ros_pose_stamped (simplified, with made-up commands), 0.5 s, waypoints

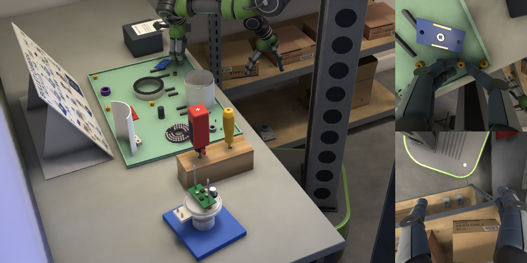R 116 -246 655, 6 15 -99, 91 40 12, 126, tips 0 -75 146, 12 74 147, -12 74 147. L 401 45 887, 0 5 -100, -16 -99 -5, 16, tips 0 18 146, 12 -16 147, -12 -15 147. Base. Camera 106 1667 1902, 12 -77 -63, -99 -12 -4
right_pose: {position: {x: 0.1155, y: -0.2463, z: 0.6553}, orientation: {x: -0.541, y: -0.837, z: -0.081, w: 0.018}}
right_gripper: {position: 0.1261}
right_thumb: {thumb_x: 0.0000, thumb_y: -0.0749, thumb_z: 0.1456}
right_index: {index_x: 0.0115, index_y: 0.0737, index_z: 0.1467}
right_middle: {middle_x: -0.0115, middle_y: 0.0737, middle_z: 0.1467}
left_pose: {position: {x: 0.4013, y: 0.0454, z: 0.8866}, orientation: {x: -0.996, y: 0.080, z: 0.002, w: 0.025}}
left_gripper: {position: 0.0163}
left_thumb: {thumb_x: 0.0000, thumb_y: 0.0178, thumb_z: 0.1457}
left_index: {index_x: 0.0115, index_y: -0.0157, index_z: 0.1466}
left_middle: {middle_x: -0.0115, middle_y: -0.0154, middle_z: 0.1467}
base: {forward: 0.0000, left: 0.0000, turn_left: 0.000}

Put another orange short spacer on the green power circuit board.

right_pose: {position: {x: 0.1157, y: -0.2462, z: 0.6552}, orientation: {x: -0.541, y: -0.837, z: -0.081, w: 0.018}}
right_index: {index_x: 0.0115, index_y: 0.0736, index_z: 0.1468}
right_middle: {middle_x: -0.0115, middle_y: 0.0736, middle_z: 0.1468}
left_pose: {position: {x: 0.4011, y: 0.0461, z: 0.8856}, orientation: {x: -0.996, y: 0.080, z: 0.003, w: 0.027}}
left_gripper: {position: 0.0002}
left_thumb: {thumb_x: 0.0000, thumb_y: 0.0098, thumb_z: 0.1459}
left_index: {index_x: 0.0115, index_y: -0.0082, index_z: 0.1467}
left_middle: {middle_x: -0.0115, middle_y: -0.0064, middle_z: 0.1468}
base: {forward: 0.0001, left: -0.0001, turn_left: 0.000}
